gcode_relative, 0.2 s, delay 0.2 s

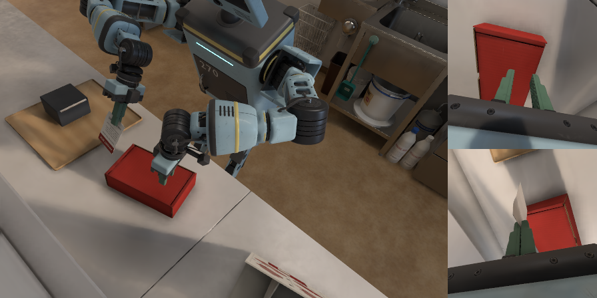R 545 -25 191, 49 9 -86, -87 -2 -50, 0. L 549 200 144, 4 -13 -99, 97 26 1, 28. Base. Camera 906 600 890, -56 -36 -75, -66 74 13

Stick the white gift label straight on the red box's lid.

T1 G91 G1 X-1.7 Y42.6 Z-12.7 A4.9 B-9.2 C6.1 S0.0
